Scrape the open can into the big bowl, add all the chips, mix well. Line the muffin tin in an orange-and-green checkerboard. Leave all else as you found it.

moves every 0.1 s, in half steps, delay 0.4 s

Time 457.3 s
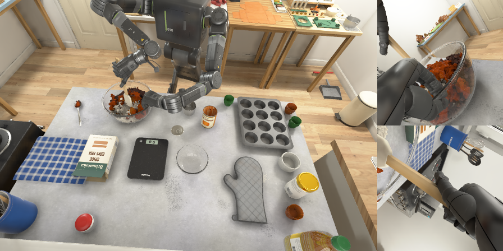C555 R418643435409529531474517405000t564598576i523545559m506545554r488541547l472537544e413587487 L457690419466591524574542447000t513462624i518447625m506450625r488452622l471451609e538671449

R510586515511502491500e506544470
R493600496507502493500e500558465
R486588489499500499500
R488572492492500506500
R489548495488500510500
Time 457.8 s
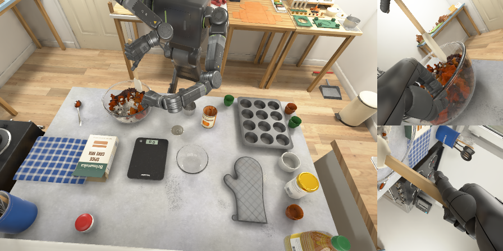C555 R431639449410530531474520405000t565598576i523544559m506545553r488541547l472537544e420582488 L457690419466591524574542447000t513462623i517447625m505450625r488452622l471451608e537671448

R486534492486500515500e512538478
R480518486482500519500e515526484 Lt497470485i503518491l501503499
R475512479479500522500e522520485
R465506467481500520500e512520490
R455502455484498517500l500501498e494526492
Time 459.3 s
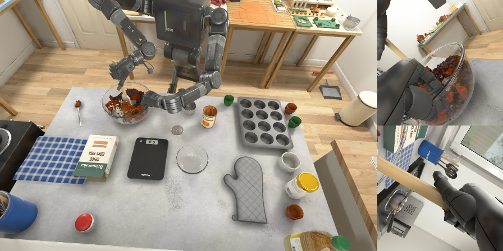C555 R409643423403522498504507400000t565597576i523542557m505544553r487542547l471539545e402588493 L457690419466591524574542448000t513462623i518446625m505450624r488452622l472452608e538671449

R501510441493486499500e509524479
R496548458486494500500 Lm501510494l498501499
R495582487486498503500
R500594511
R502590521501498499500 Lt497469485i501516493m498513493l502500501
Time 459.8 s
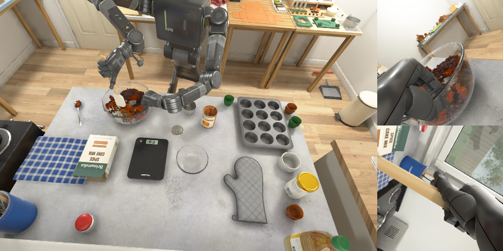C555 R408632404405524480523508403000t565598576i523543557m505544553r487542547l471539545e402588493 L457690419466591524574542448000t513462623i517446625m505450624r488452622l471452608e538671449

R503572520508500497500e490550488
R502550518514500497500e489536495 Lm499511493
R502538521520500497500e490522499 Li499516493m501508495
R504524528527500495500
R507518537531500493500 Lt495469485i498515493m502506496
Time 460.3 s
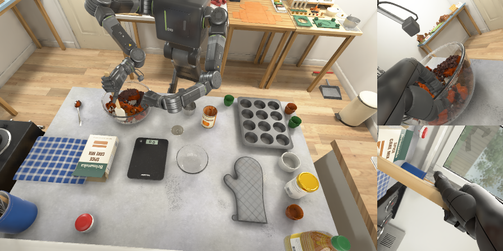C555 R408652402405522477524503403000t564598576i523543557m505544553r487542547l471539545e401600487 L457690419466591524574542448000t515462623i520446625m505451624r488452622l472451609e538671449

R510514551530498495500
R512510566523498497500 Li499517492m502507496
R515500577518498498500e484476520 Lt495471485i500518491m502509495
R515484580e487468523
R512450575507500501500e485456530 Li498515493
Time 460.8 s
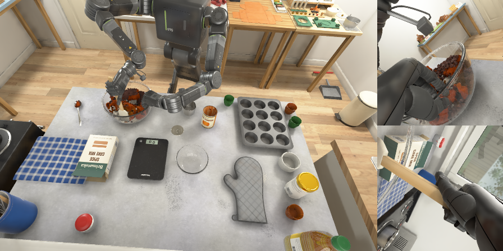C555 R409659408406530482524517404000t562599576i523544559m505545554r488542546l472539544e398602489 L457690419466591524574542448000t515462623i520445625m503451624r488452622l473451609e538671449

R513416570500500503500e483446539 Lt491468484i493508497m500508495
R515392566497500503500e484436546 Lt490468484i493510496l501500499
R513392565497498503500e490432551 Lt492470484i496514494m500510494l503501499
R514410582497500503500e494432553 Lt493471485i498517492l504502499
R517438599496500502500e497446547
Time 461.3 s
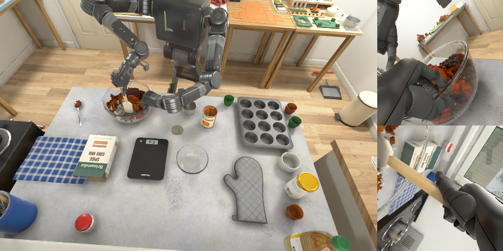C555 R412654424406531483524520405000t563599576i523545560m506545554r488541547l472538544e394594495 L456690419466591524575542448000t519462624i525445625m505452624r488452622l473451609e538671449

R517492590504500498500e498476523 Li498517492m503509495l501501499
R512544560513502498500e498508493
R503584523514502497500e506538464
R500600494e510552452 Lt494471485i501518492m499511493l500500499
R495590485499502499500
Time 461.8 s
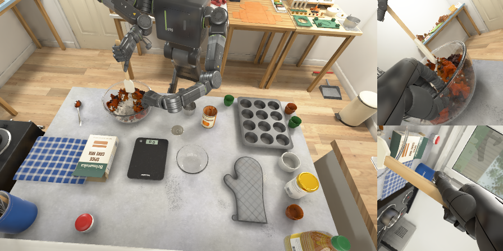C555 R417633443406528480525516404000t564598576i523544559m506545554r488541547l472538544e392580506 L457690419466591524574542448000t516461624i522445625m502451624r488452622l475450609e538671449

R497574489490500502500
R495552490485500505500 Li503518491m499512493l500499500
R497536486482500505500
R494520478475500506500 Li502518491l499498501
R492510471471500508500e509536476 Li501517492m501510494
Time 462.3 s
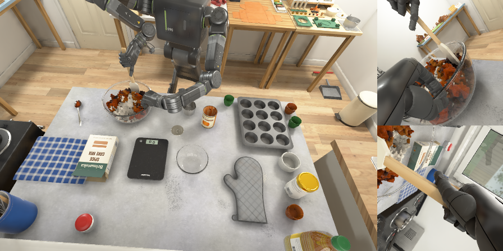C555 R418652446406531483524521405000t564598576i523544559m506545553r488541547l472538544e394591497 L457690419466591525574542448000t515462624i517447624m506450624r488452622l474450608e538671449

R489506456472500506500e508530480
R484502438476498505500e509524484 Li500516493m502508495
R482492426483486506500e506502497
R484480421486476509500e489500509
R486478445487480507500e483502512 Li498515493m501509495l500501500
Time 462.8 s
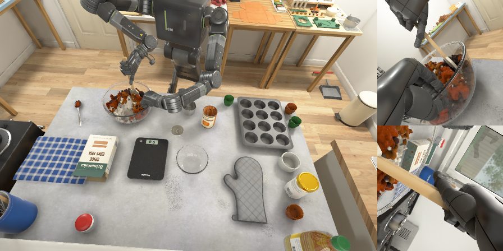C555 R417659440406524478524506403000t566597577i523543557m505544553r487542546l471539544e396598492 L457690419466591524574542448000t515462624i520446625m502451624r488452622l473448609e538671448

R491484475
hold
Li500517492
hold
R497488497493500502500 Li499516493l500501500
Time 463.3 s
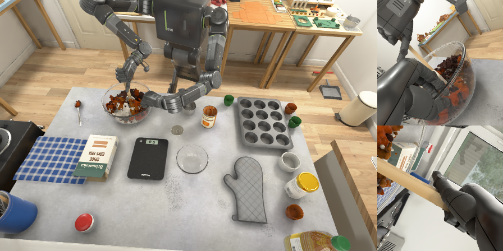C555 R414657425409521465537503407000t566596577i523542557m505544553r487542546l471539545e393597494 L457690418466591524575542448000t516462624i521446625m504451624r488452622l473448609e538671448

R497458477499488501500e472500523 Lt491469484i496510496
R494420453504474501500 L502496507
R488392437506466503500 Li496513494
R488390437504464501500 Lt491470484i497516493l500501500
R493422458503474500500e484466540
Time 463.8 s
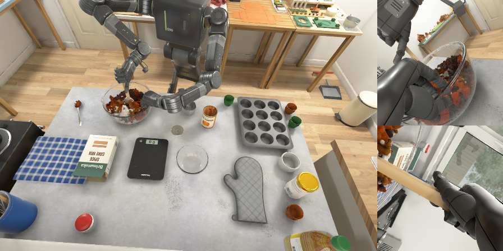C555 R414657424409520464538502407000t566597577i523542557m505544553r487542546l471539545e392597495 L457689418466591524575542448000t518463624i525446625m504453624r488452622l473449609e538671449

R498464484e495484517 Lt492470485i499517492
Re501498501
R500498503497500500500
Lt491470484i496514494
hold
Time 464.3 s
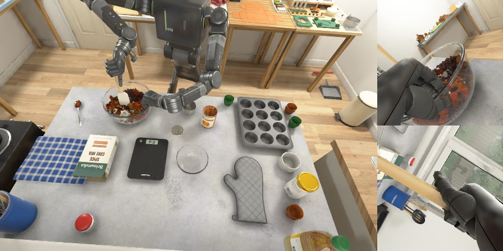C555 R412636411420522444559508419000t565598576i523543557m505544553r487542546l471539545e386588507 L457690419466591524574542448000t516462624i521445625m504451624r488452622l472450609e538671449

hold
Li499518492
hold
Lt493471485i500519491
hold
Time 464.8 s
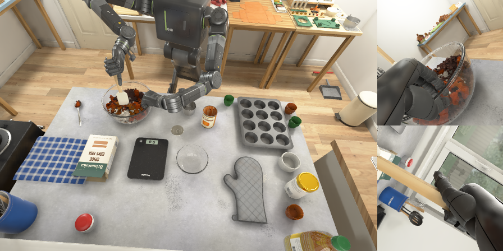C555 R413636411420522444559507419000t565598576i523543557m505544553r487542546l471539545e386589507 L457690419466591524574542448000t516461623i520445625m504451624r488452622l472450609e538671449

Li500518492
Li497512494
R502496504 Lt491469484i496511495
R510492493500498500500 Li496513494
R523488470501492499500 Li497515493
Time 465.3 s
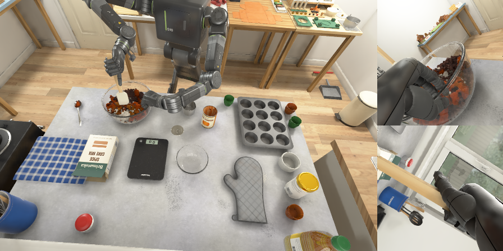C555 R412636410420522444559507419000t565598576i523543557m505544553r487542546l471539545e386589507 L457690419466591524575542448000t517462624i525446625m504452624r488452622l472450609e538671448

R537484449503486497500
R542482441506484497500e533492471 Lt492470485i498517493
R538496442501486496500e532504467
R527526451491492495500 Lt492471485i500518492
R513566471487496493500 Li501519491
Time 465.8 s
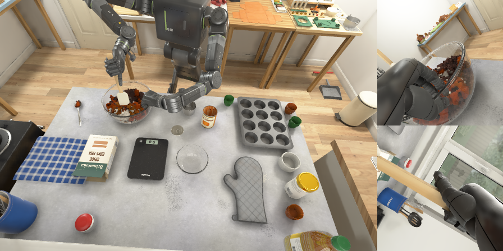C555 R415635407422523441561507421000t565598576i523543557m505544553r487542546l471539545e388589504 L457690419466591524574542448000t516462623i521445625m504451624r488452622l472450609e538671449

R500590497489498498500 Li499517492
R495592517e488566481 Lt491470484i497515493
R494580521504500501500e495542487 Lt493471485i499517492
R495562520511500502500e503518491 Li496515493
R496548519517500505500e505504494 Li498516493
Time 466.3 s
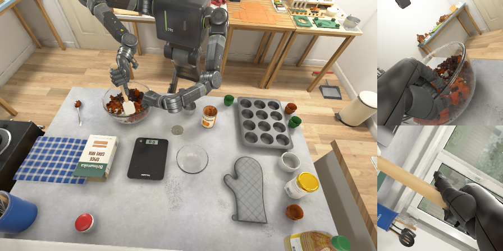C555 R422642394428523435567502426000t565598576i523543557m505544553r487542546l471539545e391598496 L457690419466591524574542448000t516462624i521445625m504451624r488452622l472450609e538671449

R494538524523500508500 Li499518492
R490528529529500510500
R486524541529500510500e485492516 Li498517492
R480516556524498509500e471496528
R475512573520498508500e464490538
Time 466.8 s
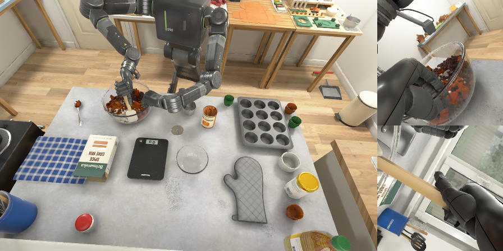C555 R421657398427525436567507426000t563598576i523543558m505544553r487542546l471539544e391602494 L457690419466591524574542448000t515462624i522445625m504451624r488452622l472450609e538671449

R473496579e469474545
R474472577509500505500 Lm501510494l501502499
R478436570503500503500
R481408564499498501500
R482392560496498502500e474442580
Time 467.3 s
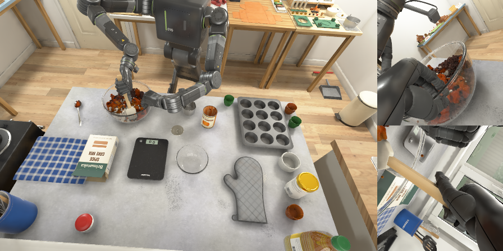C555 R418660409426531440567521428000t562599576i523545560m506545554r488541547l472538544e385600501 L457690419466591525574542448000t515461623i522445625m504450625r488452622l472450609e538671449

R478398567494498500500e474450588
R473418587493500499500
R470458596497500500500
R475512579509500503500e465526563
R486562541514502505500e476546508
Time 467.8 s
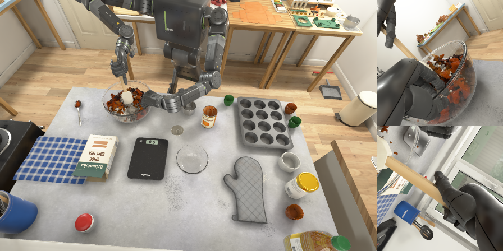C555 R413642424426529439567518428000t564598576i523544559m506545554r488541547l472538544e377590520 L457690419466591524574542448000t515462624i522445625m502451624r488452622l472450609e538671449

R497594506513502504500e490550463
R507598487504500501500e500550448 Lm503511494
R509582484494500497500e499556455
R508560488487500496500e493570469
R507542490483500495500e489570479 Lm499510494
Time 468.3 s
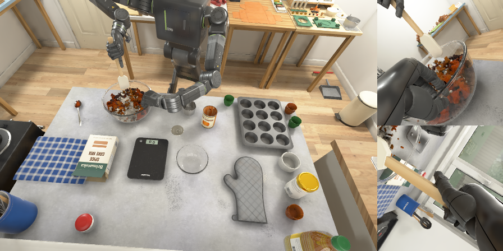C555 R407642441426530440567521429000t564598576i523544559m506545553r488541547l472538544e369596531 L457690419466591524574542448000t515462624i522445625m502451624r488452622l472450609e538671448

R505528486477500492500
R508516477473500491500
R512510464473500491500 Li498516493m503510494
R518508449474500492500
R524502434480498495500
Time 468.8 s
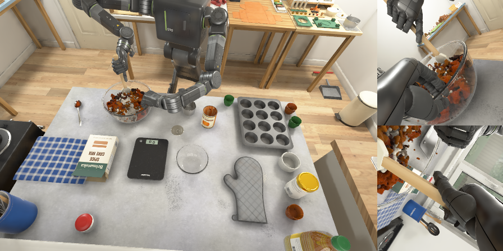C555 R409659437427528438567515428000t566597576i523544558m505545553r487542546l471539544e368610523 L457689419466591524574542448000t515462624i522445625m502451624r488452622l472450609e538670448

R525492427484494499500e527510448
R525462427490488502500e524482463
R522428433494486503500e519456480
R522398439500484503500e520434491
R521386443500484503500e524426495
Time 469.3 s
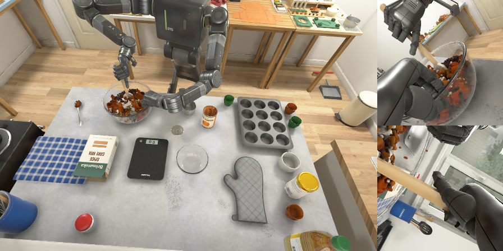C555 R412660426429523433569502428000t567596577i523542557m505544553r487542546l471539545e371615514 L457690419466591524575542448000t515463624i521446625m504451624r488452622l473451608e538670448

R523396461501484499500
R528428494498484493500
R519478521490486482500
R495544531476492470500
R485590524469498463500e457644517
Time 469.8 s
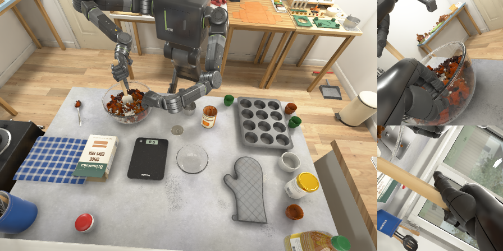C555 R418642409438523425578506437000t565597576i523543557m505544553r487542547l471539545e377599512 L457690418466591524574542448000t515462624i521446625m504451624r488452622l473451608e538671448

R499606504471500467500 Lt494470485i499516492m501509494l499500500
R519590485
R529570478500500503500
R531542479515500519500 Lm497508495l501500500
R529528481525500529500
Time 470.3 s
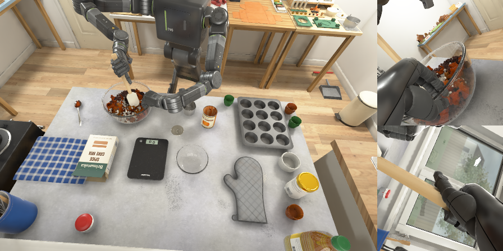C555 R420647412448523418581482444000t565598576i523543557m505544553r487542547l471539544e370619516 L457689419466591524575542448000t515463624i521446625m504451624r488452622l473451608e538671449

R521520487529500533500e540432452
R507514496532500536500e536422465 Lt495470485i500517492m501510494
R492512509531500537500
R479510519529500536500 Li501519491l499501500
R466508531524500530500 Li503520491m503511494
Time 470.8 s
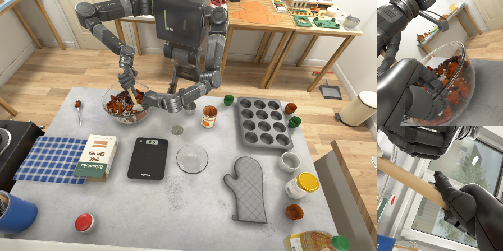C555 R426659407447524419582492444000t563598576i523543557m505544553r487542547l471539544e376618506 L457690419466591524574542448000t514462623i519446625m503451624r488452622l472451609e538671449

R452494542 Li501519492l499501500
R445470550506500511500 Li498516493
R445436550500500503500e468454572 Li498516493m498510494
R452408545497500500500
R456392541496500499500 Lt494470485i497515493l501501500
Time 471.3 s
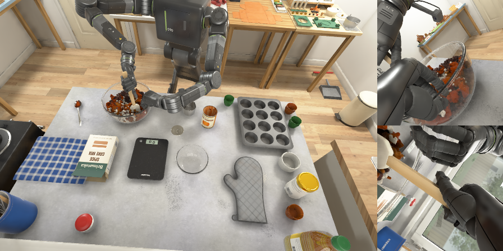C555 R424660409441528424581522445000t562600575i523545559m506545554r488542547l472538544e378605507 L456690419466591525574542448000t515462624i522445625m505450625r488452622l472451609e537671449

R453402547497498497500 Li498516492m503510494
R434418561496498496500e464490617
R430460566e464520609 Li500518492
R446512548504502504500e472538564
R477560522509502511500e485542508 Li502519492l500501499
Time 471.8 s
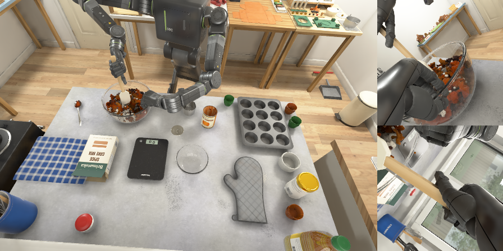C555 R411642420441527424581518444000t563598576i523544559m506545553r488542547l472538544e371595527 L457690419466591524574542448000t514462623i520445625m502451624r488452622l471450609e538671449

R501592499509500511500e493544469
R515596490504500504500e495552459
R517582491498500496500e493556469
R513562493491500489500
R513546493487500485500
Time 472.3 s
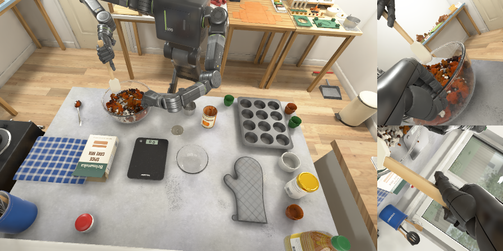C555 R400642431441527424581521445000t564598576i523544558m506545553r488542547l472538544e365603539 L457690419466591524574542448000t513462623i517446625m502451624r488452622l471451609e538671448

R514530491484500482500 Ll499501500
R515518492481500479500
R522512485480500478500
R537512469482500481500
R552502456484500485500
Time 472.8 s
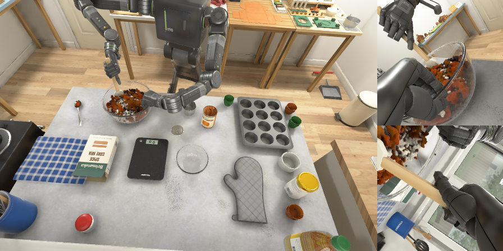C555 R403659428442527423582515444000t565597577i523543558m505544553r487542547l472539544e363616534 L457689419466591524574542448000t513462624i518446625m502451624r488452622l471451609e538671448

R562488451e525508427 Ll502500500
R560464454493502493500e530484430
R554428457497502500500
R542418468499502501500
R524440484
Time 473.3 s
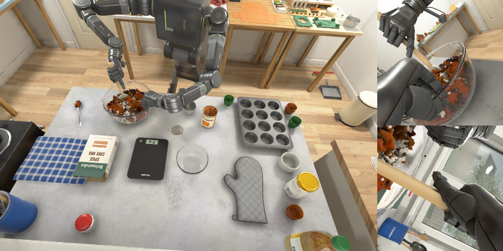C555 R410661421446526420583500444000t566596577i523542557m505544553r487542547l471539545e366622525 L457689419466591524575542448000t513463624i518447625m502451624r488452622l471451609e538671448

hold
hold
hold
R500496503
hold
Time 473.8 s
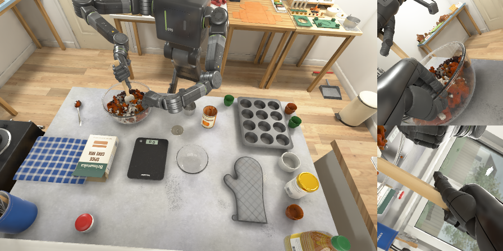C555 R419649413445525420583503444000t565597577i523543557m505544553r487542547l471539545e371613516 L457689418466591524574542448000t513462624i518446625m502451624r488452622l472451609e538671448

hold
R501496501
hold
hold
hold
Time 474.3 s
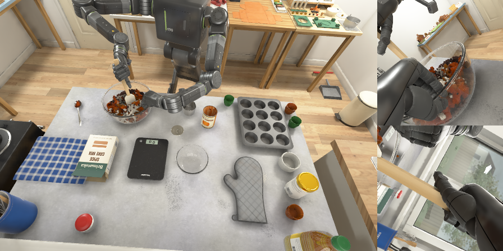C555 R419649413445525420582501443000t565597577i523543557m505544553r487542547l471539545e370613516 L457689419466591524574542448000t513462624i518446625m502451624r488452622l473451609e538671448

R515456490501500501500
R529422478504500504500
R528428479
hold
R501496501
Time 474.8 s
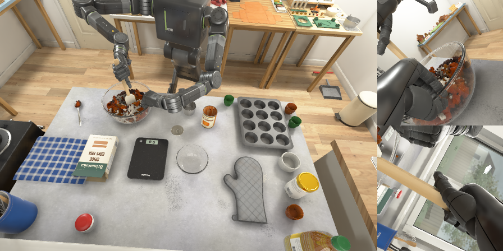C555 R419648413445525420582501443000t565597577i523543557m505544553r487542547l471539544e371612515 L457689419466591524574542448000t513462624i518446625m502451624r488452622l473451609e538671448

R499498504500500500500
hold
hold
hold
hold
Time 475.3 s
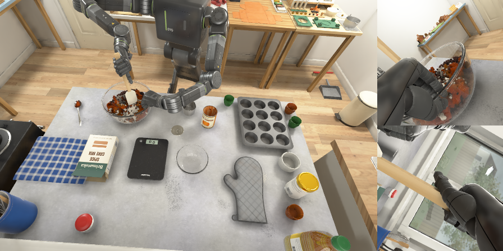C555 R423638409444526421582504443000t564598576i523543557m505544553r487542547l471539544e374605512 L457689419466591524574542448000t513462624i518446625m502451624r488452622l473451609e538671449

hold
hold
hold
hold
hold
